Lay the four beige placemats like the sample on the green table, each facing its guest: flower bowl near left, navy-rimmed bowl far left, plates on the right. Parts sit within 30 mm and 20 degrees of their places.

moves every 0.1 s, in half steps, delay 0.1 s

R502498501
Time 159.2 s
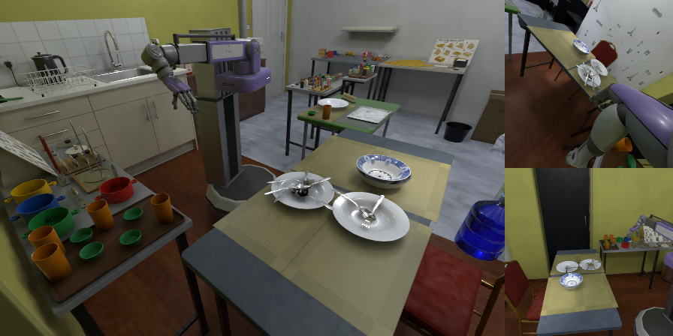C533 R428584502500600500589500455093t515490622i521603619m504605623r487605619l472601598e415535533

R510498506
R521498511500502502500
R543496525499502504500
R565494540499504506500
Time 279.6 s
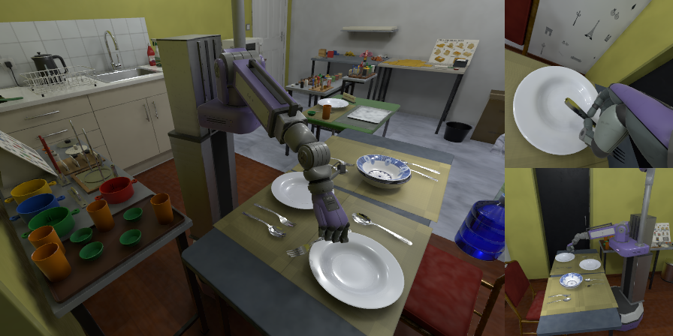C533 R551632367499600501530501404000t518537604i520555603m507534579r492529571l483531564e527574412

R563512516491538504500
R561512516491538504500
R561512514491540506500
R561512514489540507500
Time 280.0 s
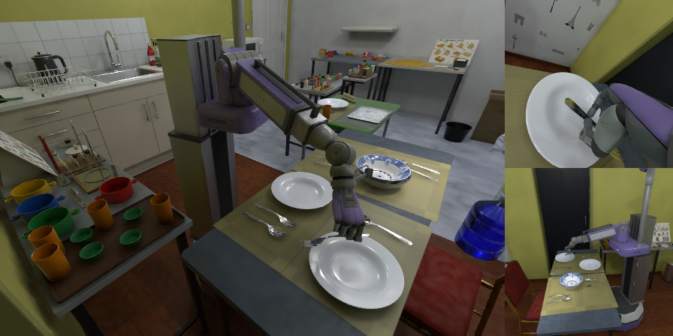C533 R565635370494600495501495400000t518537604i520555603m507534579r492529571l483531564e549579419

R561512514492540508500t499505496i500496498
R561514516492540508500
R563514516494540508500
R563514516494540508500
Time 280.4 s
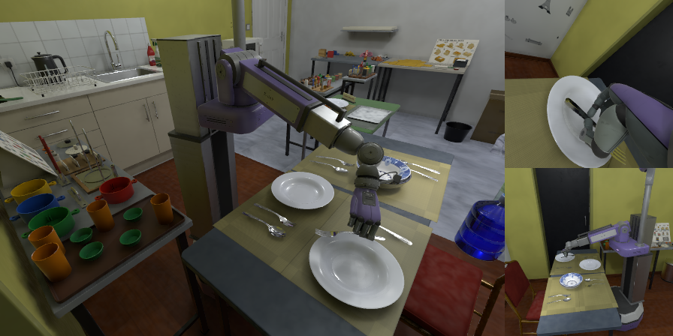C533 R577638373487599492474488404000t518538604i519555604m507534579r492529571l483531564e570583421

R563512514496538509500
R562512512496538511500
R561516512496538511500
R554522512496534509500
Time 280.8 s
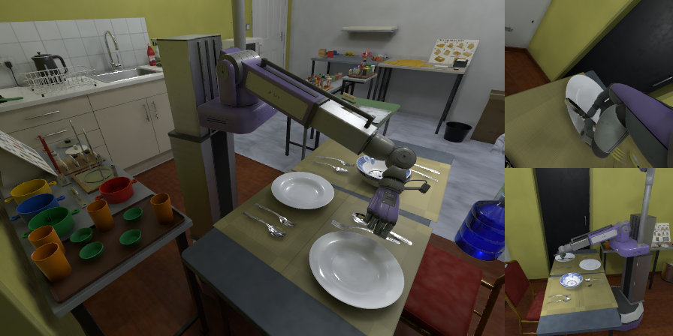C533 R588640375479598493454484413000t518538604i519556604m507534579r492529571l483531564e586587420

R546530512498530507500
R532538507499522504500
R519542504501514504500
R509540502
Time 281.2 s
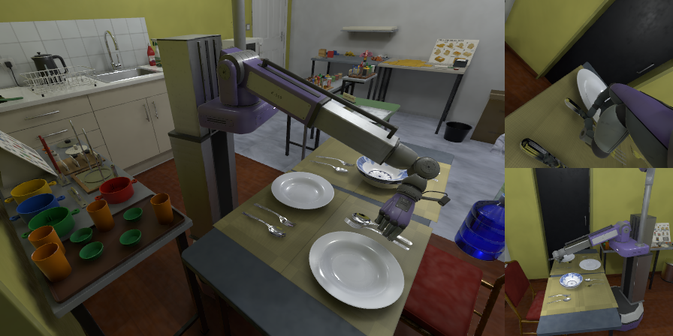C533 R596647377474596495439479423000t518538604i519556604m507534579r492529571l483531564e603594417

R500534502
R498524500
R498512499t500503498i501496498
Rt500501499i500499499r500500499
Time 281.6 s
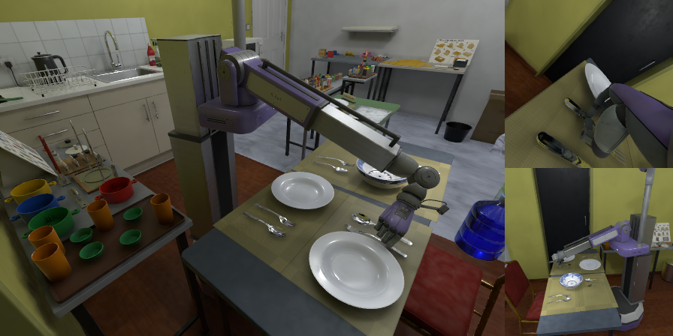C533 R597654377473596496438479424000t518538604i519556604m507534579r492529571l483531564e605601416

R498500500t500499500i500501500r500500501
Rr499500500
Rt500498500i500501500r500500499
Ri500502501r500500499
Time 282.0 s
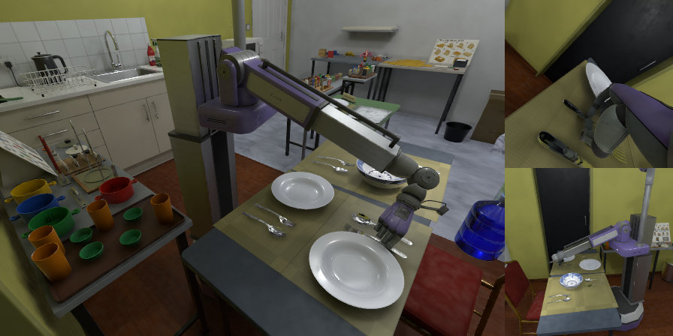C533 R597654377473596496438479424000t518537604i519556604m507534579r492529572l483531564e605602416

Rt500496501i499506501m500501503r500501502l500500502
Rt500493502i499508501m500501505r500501503
Rt500495501m500501505l500500502
Rt500498499m500501503r499501503l500500502
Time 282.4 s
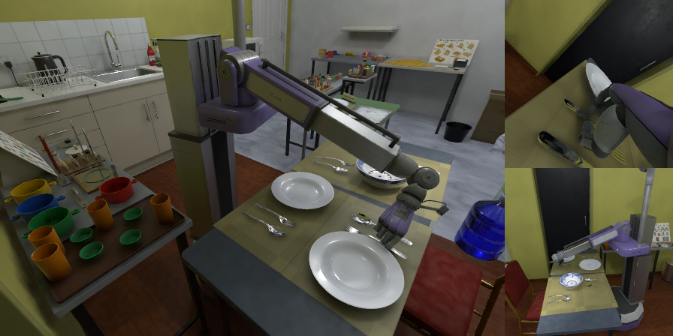C533 R597654377473596496438479424003t518531605i518563605m507534583r492530574l483531565e605602416

Rm500501503r499501503l500501502
Rt500501499m499501503l500501503
hold
Rm500501501l500501502
Rl500501502
Rl500501502
R498494500
R498484500
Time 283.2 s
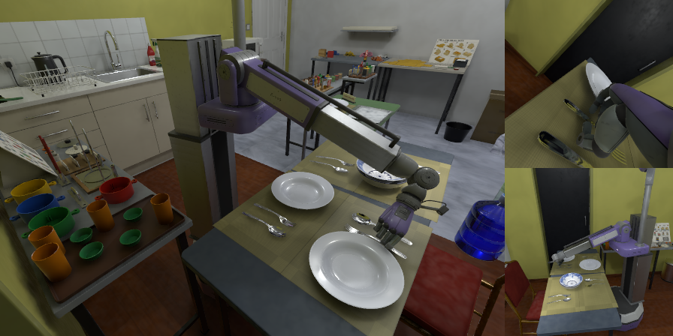C533 R597654377473596496438479424005t518531604i518565605m507536587r491532578l482532569e605602416

R498470500l500500501
R500458500
R500456500
R498462500
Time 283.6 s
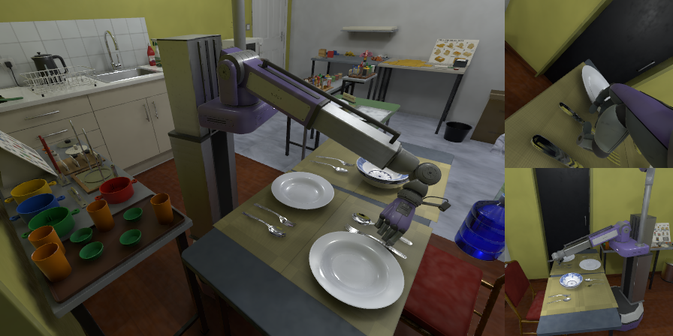C533 R597648377473596496438480424005t518531604i518565605m507536587r491532578l482532570e605595416

R498476499
R498488499
R498496500
hold
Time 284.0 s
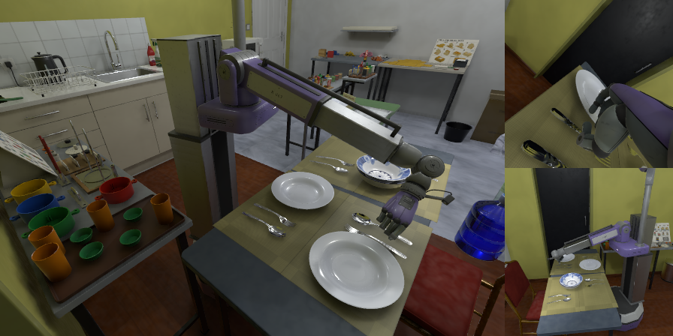C533 R597644377473596496438480424005t518531604i518565605m507536587r491532578l482532570e605593416

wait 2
Rt500497503i499504505m499502503
Rt501488511i498516513m498512518
Rt501473517i500528514m498538534
Rt500467514i506530508m499559531
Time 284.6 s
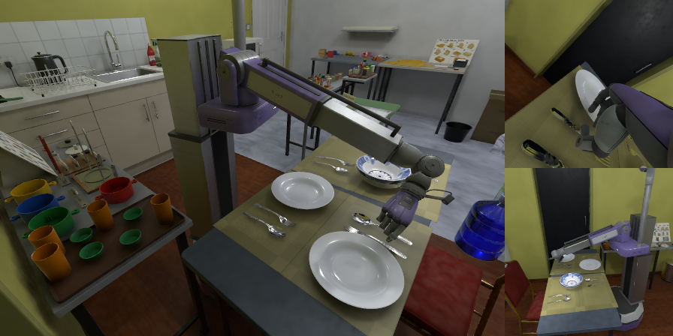C533 R597644377473596496438479424020t518524612i517575615m506543599r491532578l482532570e605593416

Rt497472507i506520502m500550518
Rt497484501i505508500m503533503
Rt498493500i502505499m502515499
Rt499497500
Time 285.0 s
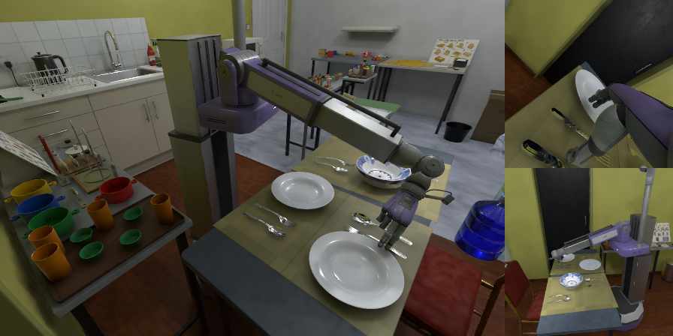C533 R597644377473596496438479424093t516491622i523601620m506602624r491532578l482532570e605593416

Rt499501500i501501500m500500499
R503496505501498498500t499506500i500497501m500494500
R508494515504494493500t500509500i500493502m500491500
R516488531509488487500t500510500i500491503m500490500
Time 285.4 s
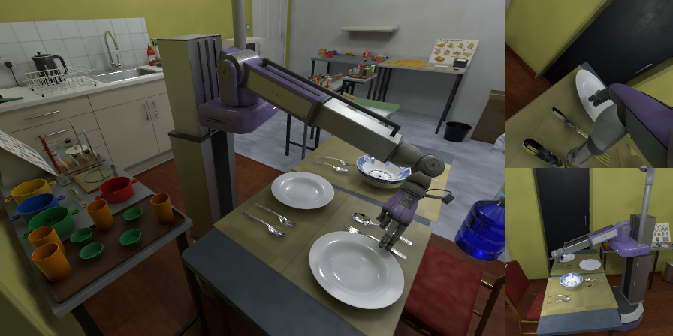C533 R597644378474596496439480423091t515494622i524601620m506601623r491532578l482532570e605593417

R523484544515484484500t500510500i500492502m500489500
R532480556520480481500t500510500i500492502m500489500
R538478563524476478500t500510500i500492501m500489500
R541478568525474477500t500508500i500490501m500489500
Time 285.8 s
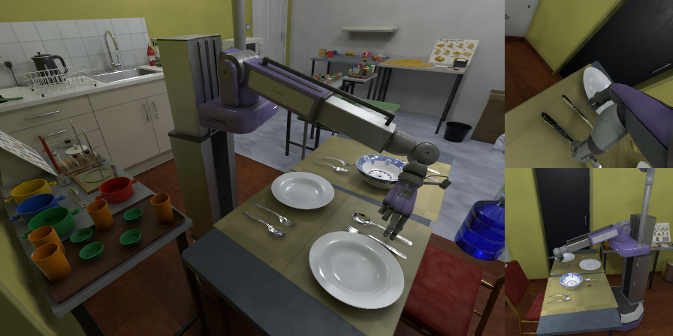C533 R604641389487599506449498414064t515508622i524589623m506585623r491532578l482532570e602584425

R541478566525474477500t500506500i500489500m500489500
R541478566528474479500t500505500i500490500m500489500
R541478566530474480500t500506500i500492500m500495500
R541478568531474482500t500507500i500495500m500495500
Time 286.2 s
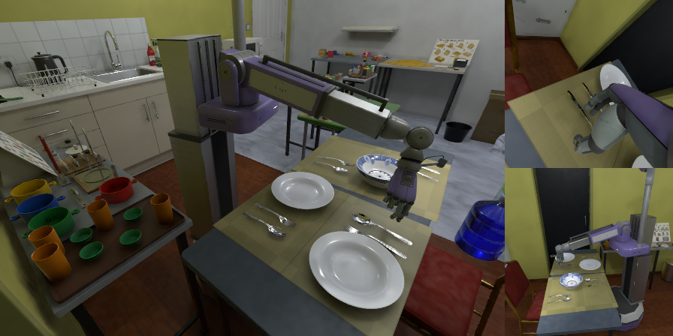C533 R613637402498597522466520408044t515516623i524576623m506573623r491532578l482532570e599576431

R543478568531474484500t500507500i500494500
R543478568534474486500t500508500i500495500
R542478566534474488500t500501499i500494499m500497499
R542478564534474488500t500501500i500499500m500499500
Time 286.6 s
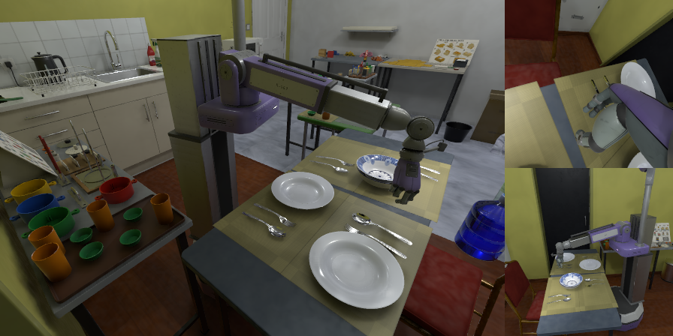C533 R622632417501591542485542410031t515524622i524569623m506570623r491532578l482532570e600570433

R542480564533474490500t500501500
R541482558531476493500t500503500i500501500
R535484551528480495500
R525488537520486497500
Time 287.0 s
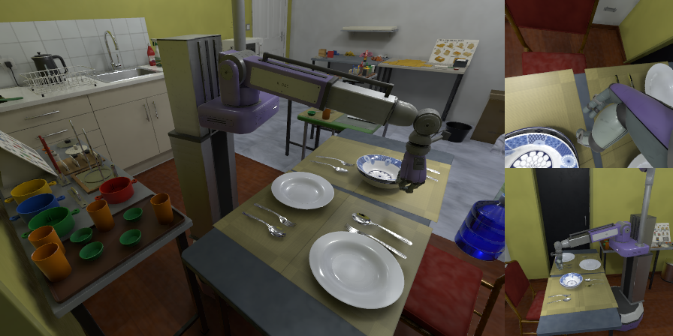C533 R630629429497580559501559420029t515525622i524569623m506569623r491532578l482532570e605568433

R514492523514490499500
R507496511
R501498504504498499500
hold
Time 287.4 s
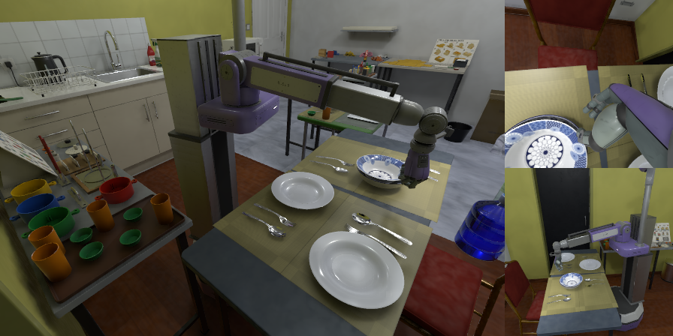C533 R632628432495577564505564424029t515525622i524569623m506569623r491532578l482532570e608567433

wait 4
R498498499
hold
hold
hold
R498512509
R496526519
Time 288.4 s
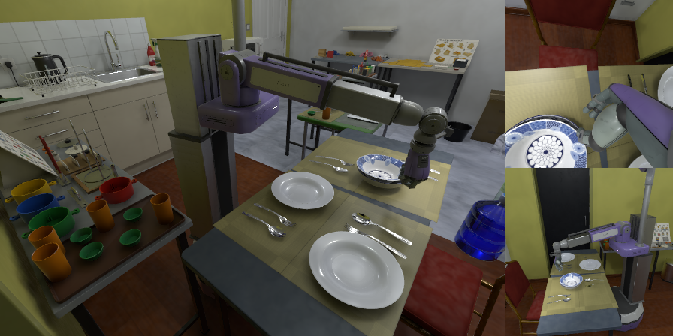C533 R632628432495577564505564424029t515525622i524569623m506569623r491532578l482532570e607568433

R497542532
R498546535
R499546537
R496540536
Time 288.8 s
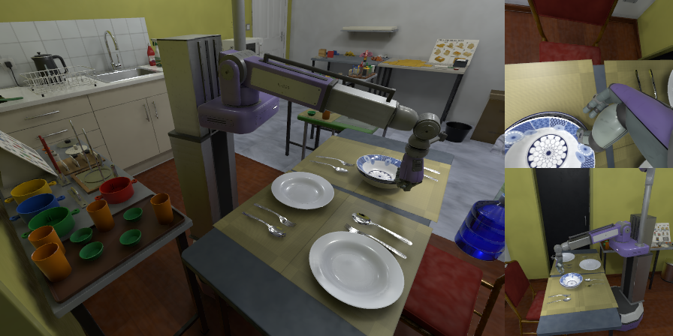C533 R632635437495576564505564424029t515525622i524569623m506569623r491532578l482532570e607574437

R495536532
R496530526
R496520511
R499510494
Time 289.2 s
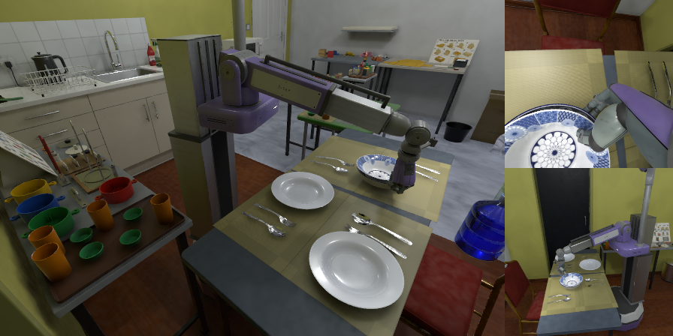C533 R632643444495577564505564424029t515525622i524569623m506569623r491532578l482532570e607581443

R499502480
R500500475
R501498477
R500496484m500498499
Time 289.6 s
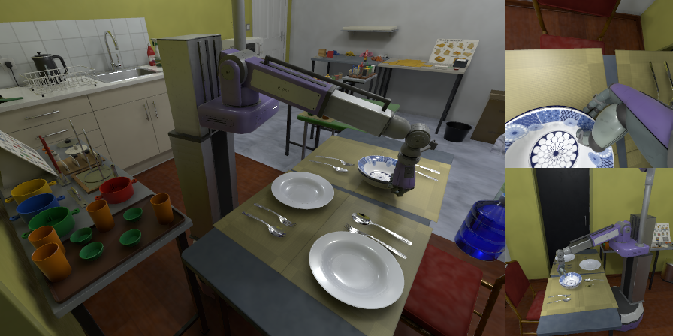C533 R632644441495576564505564424031t515524623i524569623m506569623r491532578l482532570e607581440

R500494490502500500500i500497500m500494499
R499492494504500499500m500495500
R497490497506500501500i500496500m500496500
R498488499508500500500i500496500m500496500
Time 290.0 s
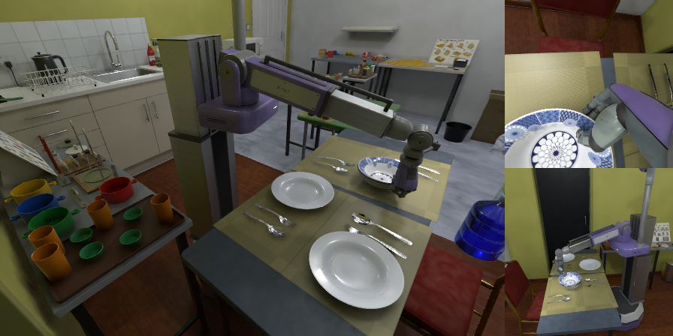C533 R632643439495575565506566425026t515524622i524567623m506564623r491532578l482532570e607581438

R498488500510500500500i500496500
R498488500510500500500i500496500
R498490500509500502500t500511497i500497499m500497499r500499498l501500500
R500490498506500501500t500502500i500499500m500500501r500500499l500500501
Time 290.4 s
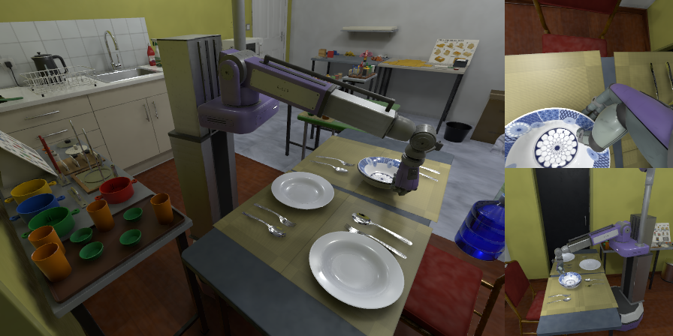C533 R632641439495571570505570429021t515526622i524562623m506561622r491532578l482532570e608580435

R500494498504500501500t500504500m500501501
R498496500t500502501
Rt500503500i500501500m500500499
Rt501513496i499494499m500492497r500499497l501500498
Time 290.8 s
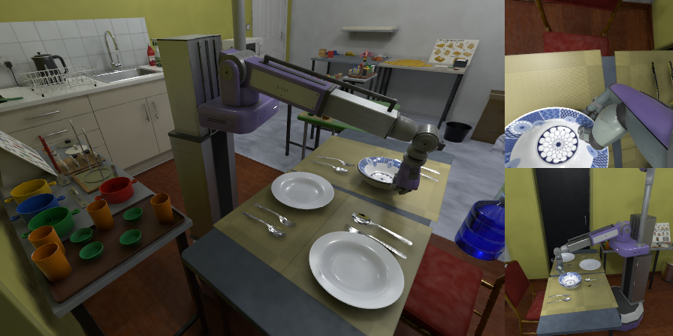C533 R632641439495569572505572431015t515532622i524562623m506561623r491532578l482532570e608580434

Rt500501500i500498500m500498500r500499500l500500501
Rt499502501i500496499m500497501
Rt500501500m500499500l500500501
Rt502517493i499491497m500492496r500499497l501500498
Rt504529484i497484495m499486492r500499496l502499496
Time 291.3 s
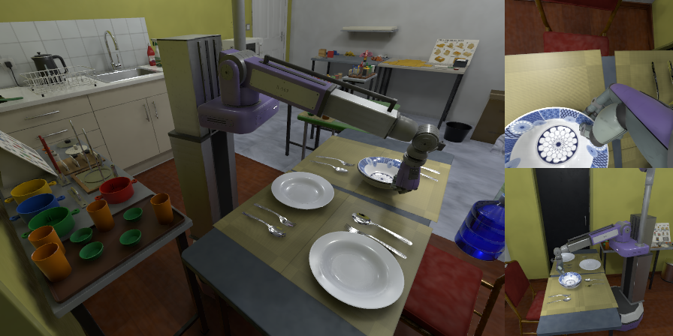C533 R632640439495569572505572431006t515537621i524558622m506558623r491531579l481532570e608580434

Rt505531481i497482493m499483490r500499496
Rt504528483i496482492m499483490r500499496l502500496
Rt504530483i494480492m500482491r500499496l502500496
R498498500504500499500t504531482i491484493r500499496l501500496
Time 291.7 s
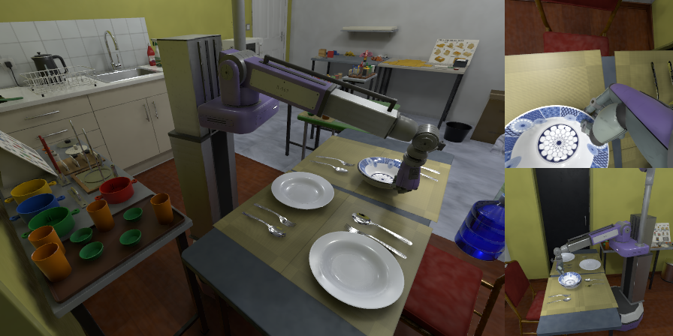C533 R632640439495569572505572431000t517541619i529553621m504554620r491530575l483531566e608579434

R498496499510500500500i491483493r500499496l501499496
R498492499521500501500m500484491r500499496l500499496
R500490498530500503500r500499496l500500497
R499488496535500502500t505531481r500499496
